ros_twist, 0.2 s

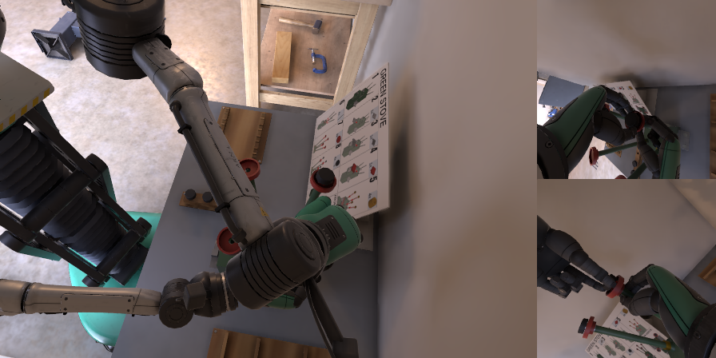R 605 158 346, 13 99 6, 97 -12 -20, 0, tips 16 46 123, 22 53 124, 6 48 122, -10 40 61, -21 40 55. L 615 144 399, -20 7 -98, -41 -91 2, 27, tips 15 -25 125, 24 -66 126, 6 -67 125, -10 -40 66, -21 -39 60. Base. Camera 633 -29 883, -26 42 -87, 84 55 2

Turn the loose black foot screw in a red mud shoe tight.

right_twist: {linear: {x: -0.008, y: -0.019, z: -0.001}, angular: {x: 0.00, y: 0.00, z: 0.00}}
right_gripper: {position: 0.000}
right_thumb: {thumb_x: 0.000, thumb_y: 0.000, thumb_z: 0.000}
right_index: {index_x: 0.000, index_y: 0.000, index_z: 0.000}
right_middle: {middle_x: 0.000, middle_y: 0.000, middle_z: 0.000}
right_ring: {ring_x: 0.000, ring_y: 0.000, ring_z: -0.009}
right_little: {little_x: -0.002, little_y: -0.001, little_z: -0.008}
left_twist: {linear: {x: 0.004, y: -0.001, z: -0.001}, angular: {x: -0.06, y: 0.00, z: -0.32}}
left_gripper: {position: 0.023}
left_thumb: {thumb_x: -0.003, thumb_y: 0.018, thumb_z: 0.001}
left_index: {index_x: 0.000, index_y: 0.017, index_z: 0.000}
left_middle: {middle_x: 0.000, middle_y: 0.018, middle_z: 0.000}
left_ring: {ring_x: 0.000, ring_y: 0.000, ring_z: 0.000}
left_little: {little_x: 0.000, little_y: 0.000, little_z: 0.000}
cmd_vel: {linear: {x: 0.000, y: 0.000}, angular: {z: 0.00}}
